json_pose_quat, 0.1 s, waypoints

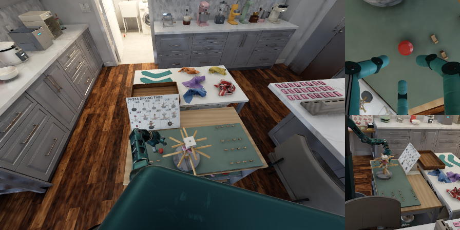R 260 -447 108, -11 -10 -99, 70 69 -15, 54, tips 0 -35 152, 30 18 153, -30 18 153. Base. Head -75 50. Camera 51 -75 935, 16 -62 -77, -97 -25 0
{"arm": {"position": [0.260, -0.447, 0.108], "rotation": [0.032, -0.386, -0.919, 0.070], "gripper": 0.054, "thumb": [0.000, -0.035, 0.152], "index": [0.030, 0.018, 0.153], "middle": [-0.030, 0.018, 0.153]}, "base": [0.000, 0.000, 0.000], "head": [-1.314, 0.872]}

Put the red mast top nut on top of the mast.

{"arm": {"position": [0.237, -0.441, 0.090], "rotation": [0.004, -0.334, -0.943, 0.004], "index": [0.031, 0.018, 0.153], "middle": [-0.031, 0.018, 0.153]}, "head": [-1.309, 0.872]}
